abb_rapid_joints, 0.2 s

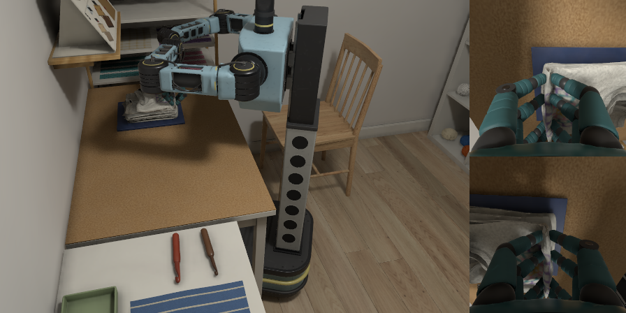R joints 77 45 -81 108 -101 90 35, 458 -149 861, 4 3 -100, -89 -46 -5, 2, tips 18 -11 129, 19 8 128, -19 9 128, -19 -10 129. L joints 90 8 -96 93 -94 85 110, 411 -52 862, 5 1 -100, 91 42 5, 2, tips 19 10 128, 19 -8 127, -19 -9 128, -19 9 128. Torso joints 631. Base. Camera -121 1271 1640, 17 -78 -60, -98 -21 0
T_ROB_R: MoveAbsJ [76.6,44.8,-81.0,107.9,-100.7,90.0,34.9], vmax, fine, tool0;
T_ROB_R: g_MoveTo 2.4;
T_ROB_R: Set_thumb [18.0,-10.9,128.6];
T_ROB_R: Set_index [18.6,7.7,127.6];
T_ROB_R: Set_middle [-18.6,9.0,128.3];
T_ROB_R: Set_ring [-18.6,-10.3,129.1];
T_ROB_L: MoveAbsJ [89.7,7.6,-95.9,93.2,-93.8,84.6,110.5], vmax, fine, tool0;
T_ROB_L: g_MoveTo 2.1;
T_ROB_L: Set_thumb [18.9,10.3,128.0];
T_ROB_L: Set_index [18.6,-8.0,127.5];
T_ROB_L: Set_middle [-18.6,-8.9,128.0];
T_ROB_L: Set_ring [-18.6,9.3,128.3];
Set_torso [631.3];
Set_base [0.0,0.0,0.0];

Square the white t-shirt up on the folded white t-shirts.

T_ROB_R: MoveAbsJ [76.6,44.9,-81.0,108.0,-100.6,90.0,34.9], vmax, fine, tool0;
T_ROB_R: g_MoveTo 0.0;
T_ROB_R: Set_thumb [18.1,9.1,117.6];
T_ROB_R: Set_index [18.6,-20.2,109.5];
T_ROB_R: Set_middle [-18.6,-20.6,108.8];
T_ROB_R: Set_ring [-18.6,21.2,108.9];
T_ROB_L: MoveAbsJ [89.7,7.6,-96.0,93.3,-93.8,84.6,110.5], vmax, fine, tool0;
T_ROB_L: g_MoveTo 0.0;
T_ROB_L: Set_thumb [18.6,-8.1,118.6];
T_ROB_L: Set_index [18.6,19.1,110.2];
T_ROB_L: Set_middle [-18.6,19.4,109.4];
T_ROB_L: Set_ring [-18.6,-20.3,109.1];
